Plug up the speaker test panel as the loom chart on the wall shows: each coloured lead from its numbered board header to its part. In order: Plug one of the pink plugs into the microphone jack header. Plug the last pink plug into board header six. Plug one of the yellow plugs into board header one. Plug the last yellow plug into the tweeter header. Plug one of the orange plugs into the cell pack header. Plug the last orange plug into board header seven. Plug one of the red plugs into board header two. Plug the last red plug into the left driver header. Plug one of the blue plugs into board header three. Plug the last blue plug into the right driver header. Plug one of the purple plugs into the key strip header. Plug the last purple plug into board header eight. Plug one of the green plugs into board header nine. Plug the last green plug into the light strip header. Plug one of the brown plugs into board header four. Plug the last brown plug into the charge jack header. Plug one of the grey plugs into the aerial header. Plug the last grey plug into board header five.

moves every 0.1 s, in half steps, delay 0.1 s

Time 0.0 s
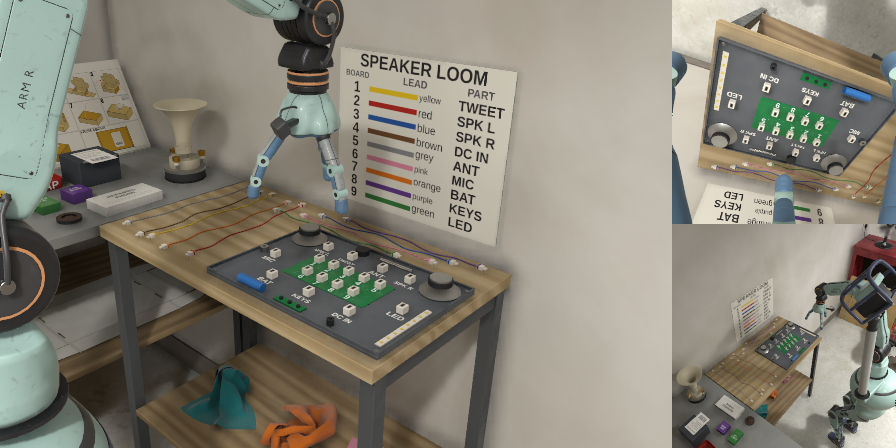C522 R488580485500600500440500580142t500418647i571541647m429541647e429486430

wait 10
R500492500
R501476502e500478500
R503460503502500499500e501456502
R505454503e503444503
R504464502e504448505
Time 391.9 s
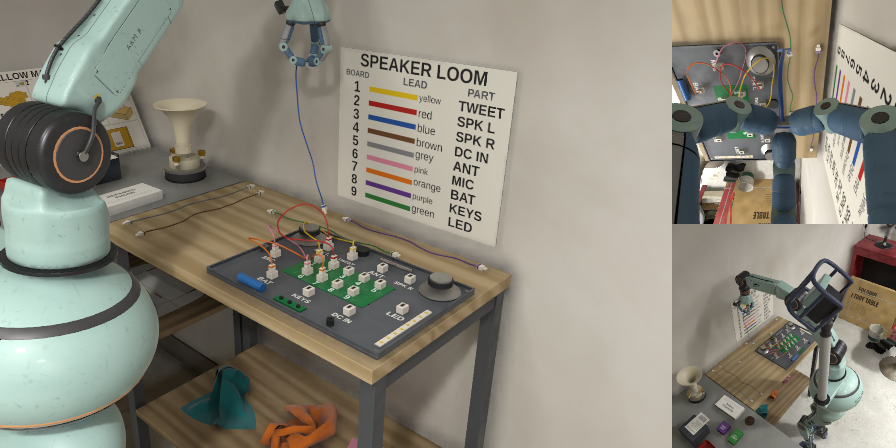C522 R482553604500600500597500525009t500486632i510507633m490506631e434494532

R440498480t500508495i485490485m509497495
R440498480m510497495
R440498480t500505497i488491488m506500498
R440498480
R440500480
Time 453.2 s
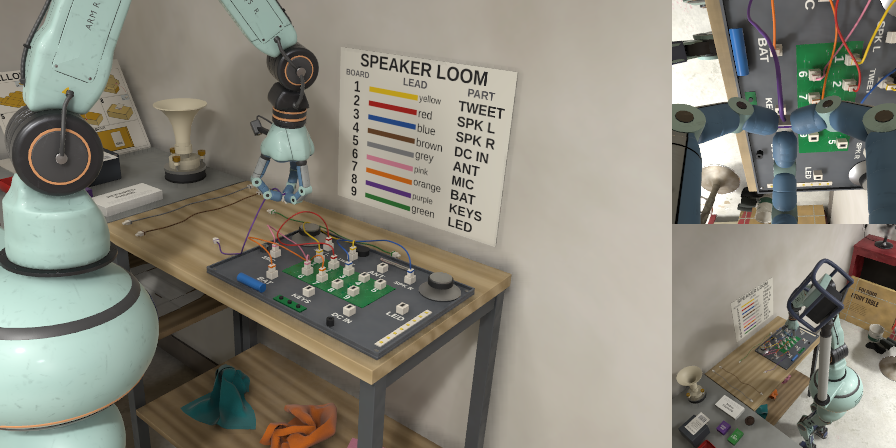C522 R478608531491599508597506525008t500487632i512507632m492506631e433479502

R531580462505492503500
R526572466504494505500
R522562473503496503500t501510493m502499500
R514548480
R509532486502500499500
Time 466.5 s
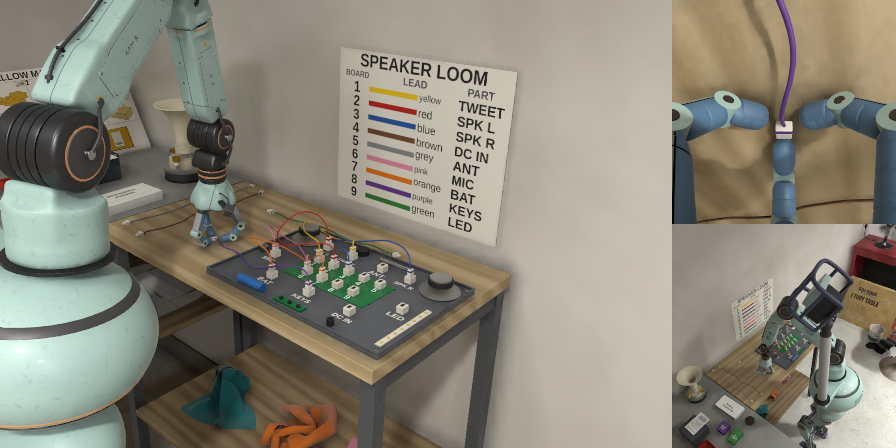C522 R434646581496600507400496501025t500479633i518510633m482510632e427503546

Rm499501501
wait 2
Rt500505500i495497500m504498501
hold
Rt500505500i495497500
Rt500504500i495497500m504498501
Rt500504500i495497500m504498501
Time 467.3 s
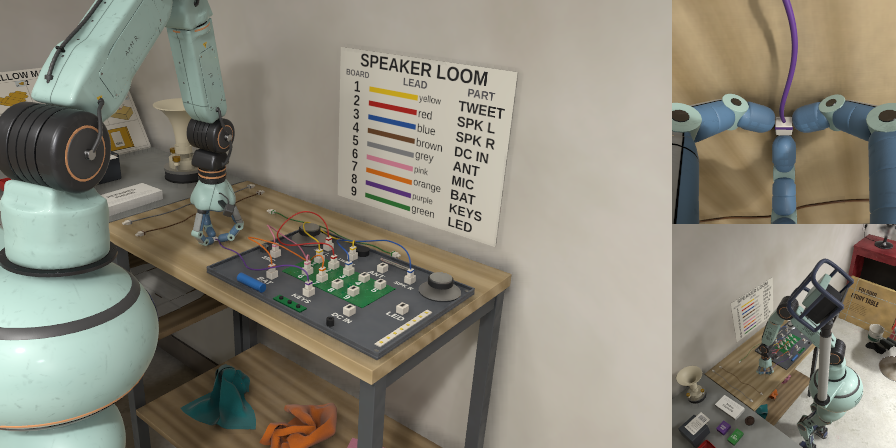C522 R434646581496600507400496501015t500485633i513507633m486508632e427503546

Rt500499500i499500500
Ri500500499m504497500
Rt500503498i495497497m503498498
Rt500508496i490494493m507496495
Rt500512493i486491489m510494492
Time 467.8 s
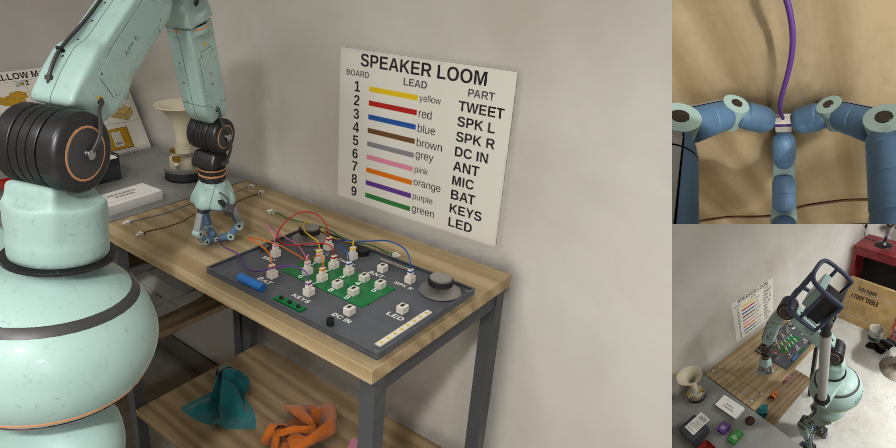C522 R434646581496600507400496501010t500486633i511507633m490506631e427503546

Rt500511493i486491489m510494493
Ri487490489
hold
hold
R502478499m509495494
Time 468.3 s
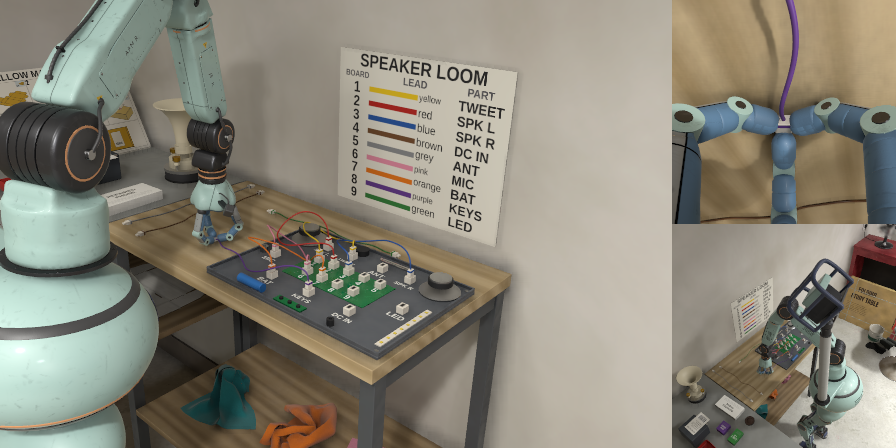C522 R434646581496600507400496501008t500487632i510507633m490506630e427503546

R504452499500502500500
R513426499500510500500
R526412499497524500500
R537416500496544498500
R543430500493560498500i487489489
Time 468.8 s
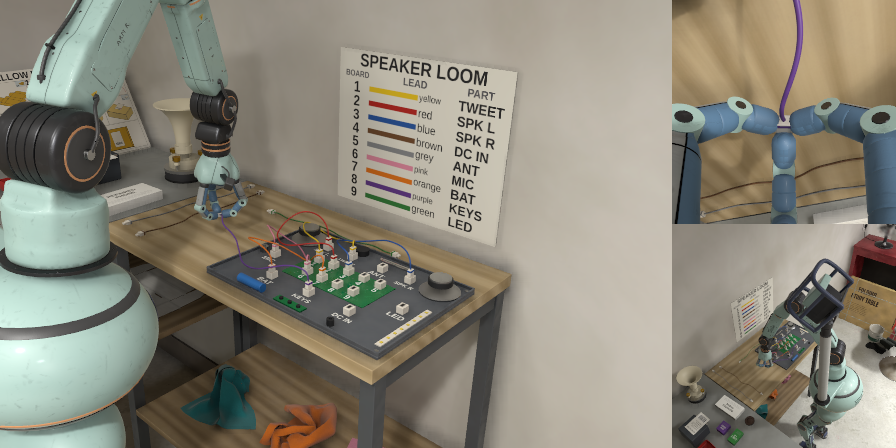C522 R439627581498600506402497519008t500487632i510507633m490505631e424491534

R548442501493568501500
R551450498493570501500
R556456491493568501500
R559462486493568501500t500510493i488488488m509495494
R561470479493568501500
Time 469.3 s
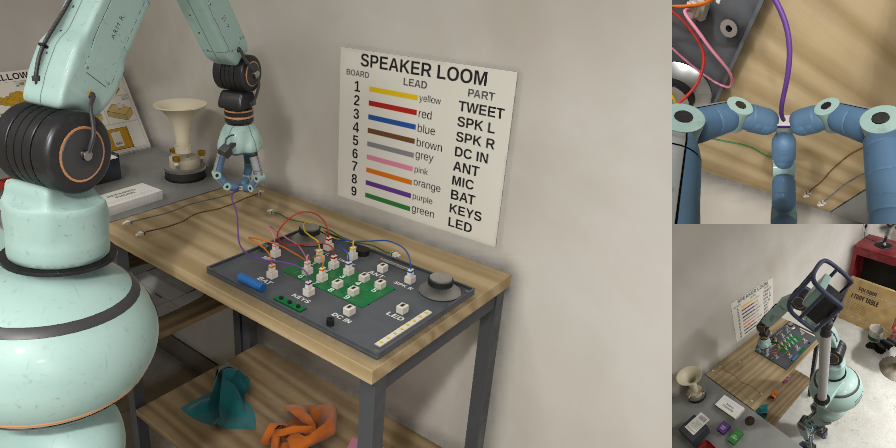C522 R454613579500600500435499576008t500487632i510507633m490505631e426487527

R561478473494568502500
R562482470495568504500
R563486466495570504500
R564492463495568504500
R562494462495566504500
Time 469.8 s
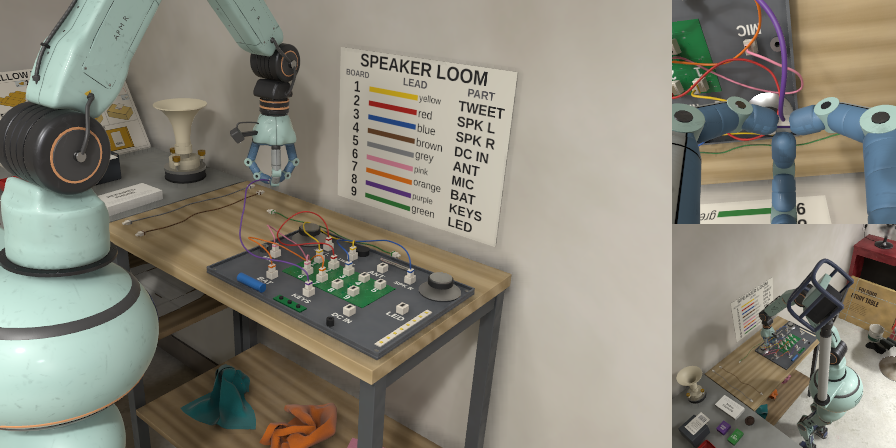C522 R471609570495600497495502600008t500487632i510507633m491505631e434488523

R560496459497566505500
R559496455497570505500i488487489
R556498451498568504500
R552500450501566504500i488487488m508496495
R546502447500566506500
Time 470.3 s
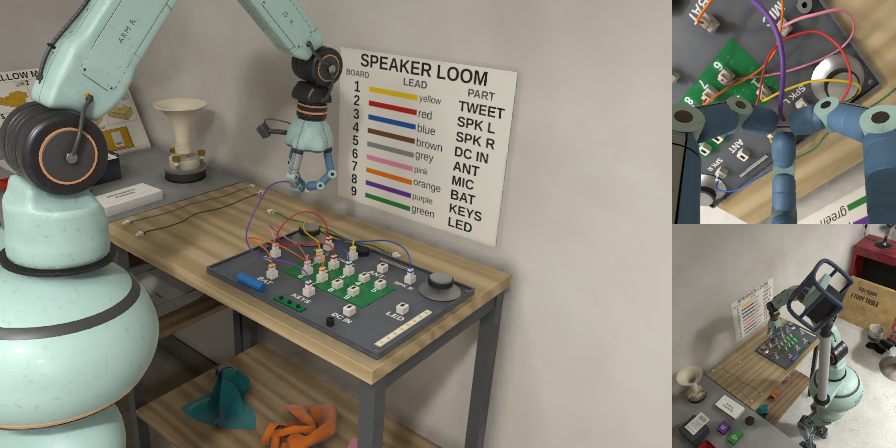C522 R486608558489599501556505583008t500487632i511506633m491505631e442489517

R545504442500568506500
R543506436502568506500
R539510432504566505500
R534522417503552503500
R525538412501532502500
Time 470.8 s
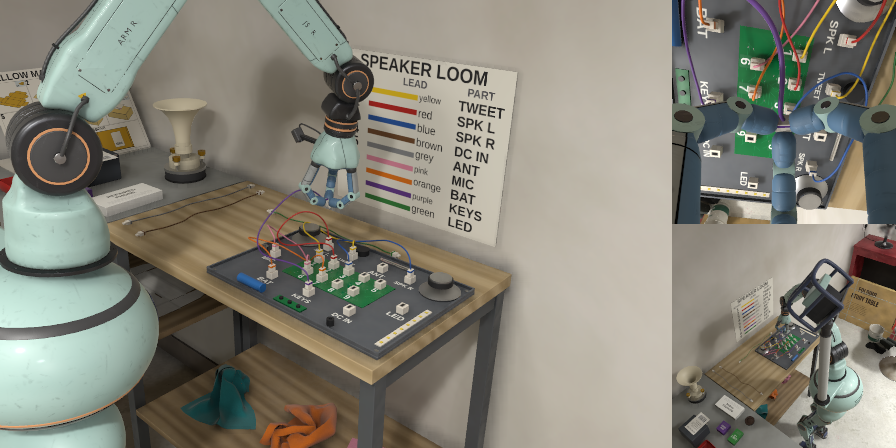C522 R497611540487599511593509536008t500487632i511506633m491505631e449489508

R511560430500514500500
R498578454
R496568480499500498500
R498546494i488486488m507497496
R499524498
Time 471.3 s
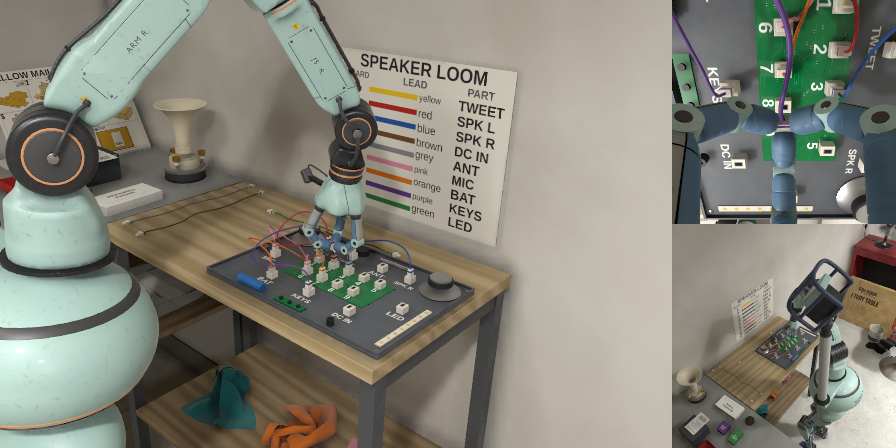C522 R498627529487598512595509530008t500487632i511506633m491505631e457496506

hold
hold
R498500501t500508495i492489492m502499499
R498504501t500507495i492490492m501500499
R497516503t500506495i493492493m500501500
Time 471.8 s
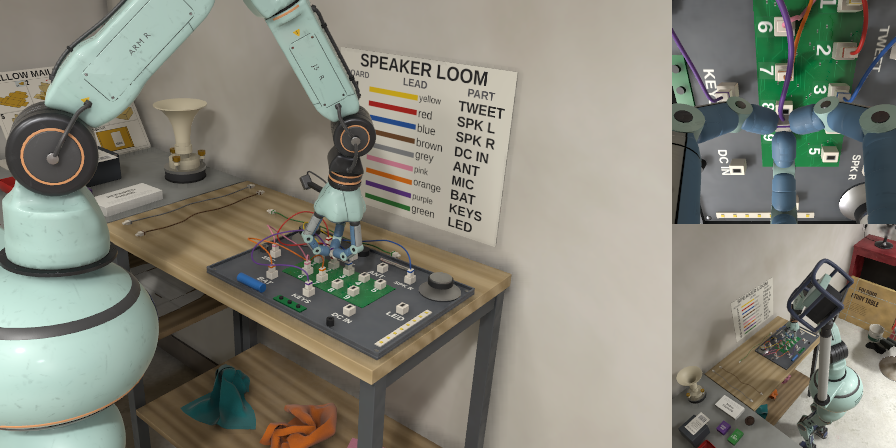C522 R498628529488599512595508530008t500487632i511506633m491505631e458496506

R495530504t500505496i494493494m499501501
R495540504500502500500t500505497i495493495m499501501
R495544504i495494495
R497540503t500504497i496494496m499500501
R498532501
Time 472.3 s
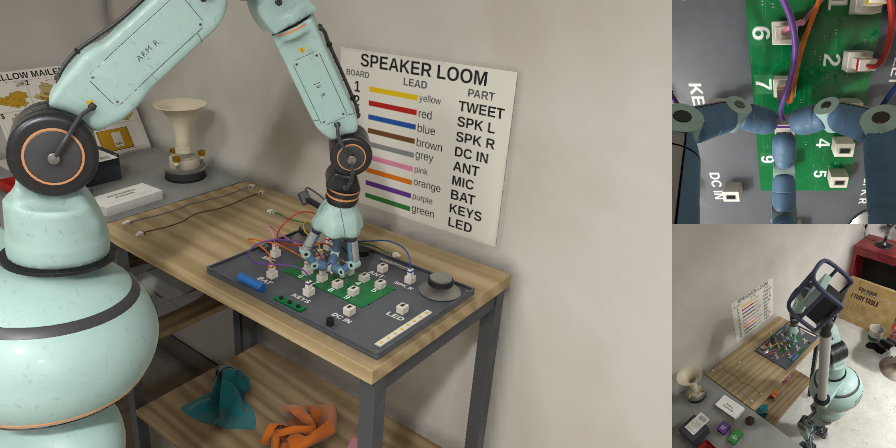C522 R497639530487599512595509529010t500486632i511507633m490506632e463502509

R502518499
R505506496t500504498
R506500495i496495497
R505498496499500498500
R505496496497500497500
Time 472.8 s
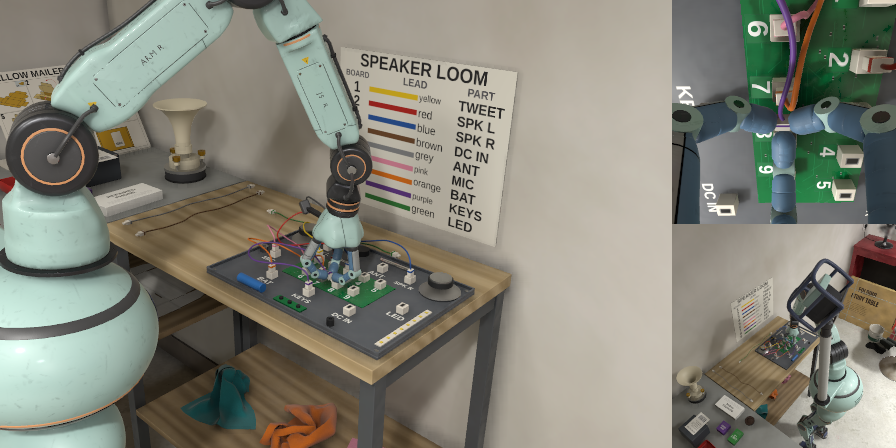C522 R498641529488599511595508529010t500486633i511506633m489506632e464504509

R506496495497500497500t500503498i497496497m501499498
R506496495497500497500i497497497m501500498
R506498495497500497500i496496497
R506498495496500495500
R505496496496500495500i496496497
